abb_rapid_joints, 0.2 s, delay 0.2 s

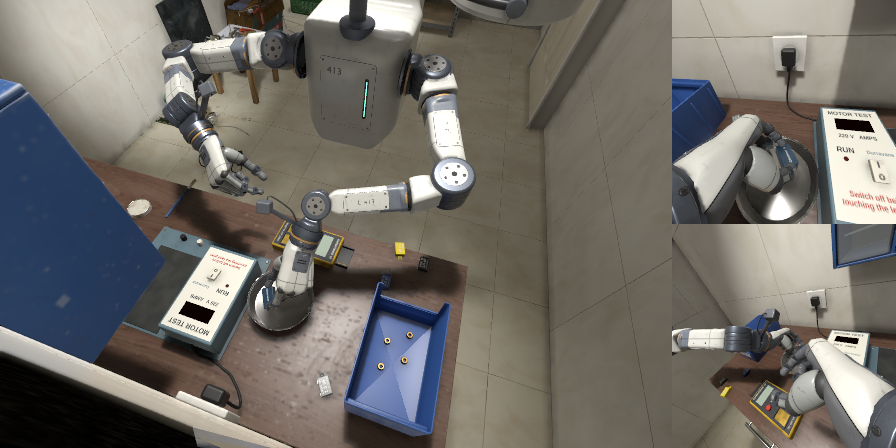R joints 32 78 -31 123 -65 41 -151, 378 -109 207, -22 79 -58, 96 27 0, 14, tips 15 27 124, 15 67 125, 6 44 74, -10 40 66, -21 39 60. L joints 77 24 -92 93 33 -64 121, 557 -21 79, 22 -50 -84, -90 -44 2, 15, tips 17 -31 122, 14 -77 125, 6 -45 63, -10 -44 56, -22 -42 51. Torso joints 532. Camera 799 205 757, -55 -18 -81, -32 95 1
T_ROB_R: MoveAbsJ [31.7,77.8,-31.1,123.4,-65.2,41.0,-150.6], vmax, fine, tool0;
T_ROB_R: g_MoveTo 13.5;
T_ROB_R: Set_thumb [14.7,26.8,124.5];
T_ROB_R: Set_index [14.7,67.1,125.5];
T_ROB_R: Set_middle [6.3,43.6,74.0];
T_ROB_R: Set_ring [-10.0,40.0,66.0];
T_ROB_R: Set_little [-21.5,39.2,59.7];
T_ROB_L: MoveAbsJ [77.2,24.1,-92.0,93.3,33.3,-63.7,121.0], vmax, fine, tool0;
T_ROB_L: g_MoveTo 15.5;
T_ROB_L: Set_thumb [16.5,-30.7,122.0];
T_ROB_L: Set_index [14.2,-77.0,125.3];
T_ROB_L: Set_middle [6.2,-45.2,62.6];
T_ROB_L: Set_ring [-10.1,-43.6,55.7];
T_ROB_L: Set_little [-22.3,-42.0,50.7];
Set_torso [531.9];

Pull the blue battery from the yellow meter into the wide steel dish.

T_ROB_R: MoveAbsJ [31.7,78.0,-30.5,122.7,-63.6,41.7,-151.6], vmax, fine, tool0;
T_ROB_R: g_MoveTo 13.7;
T_ROB_R: Set_thumb [14.1,26.2,124.3];
T_ROB_R: Set_index [14.9,66.9,125.7];
T_ROB_R: Set_middle [6.3,43.6,74.1];
T_ROB_R: Set_ring [-10.0,40.1,66.1];
T_ROB_R: Set_little [-21.1,39.1,59.0];
T_ROB_L: MoveAbsJ [76.5,23.8,-92.2,92.8,31.9,-63.3,121.5], vmax, fine, tool0;
T_ROB_L: g_MoveTo 2.6;
T_ROB_L: Set_thumb [15.6,-47.1,116.8];
T_ROB_L: Set_index [19.4,-41.5,114.3];
T_ROB_L: Set_middle [6.2,-46.2,60.6];
T_ROB_L: Set_ring [-10.1,-44.6,53.7];
T_ROB_L: Set_little [-22.3,-43.0,49.7];
